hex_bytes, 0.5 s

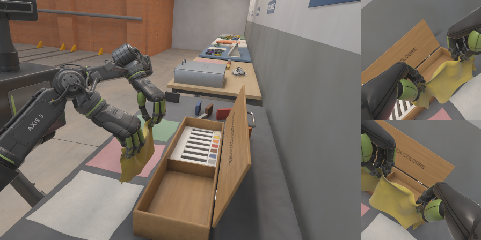R -108 341 582, 14 97 18, 99 -12 -12, 0, tips 16 43 123, 22 55 126, 5 54 124, -13 50 122, -28 52 109. L -74 322 717, 2 99 -11, -90 7 43, 0, tips 16 -45 122, 22 -58 126, 4 -55 124, -12 -52 122, -28 -54 109. Base. Camera 1357, 3 39 92, 100 -7 0

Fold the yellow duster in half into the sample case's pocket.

78179181B91E6F86A8FFF80080080080080080080080080080080080080080080082B8798CA7E27F981CFEE800800800800800800800800800800800800800800800800800800
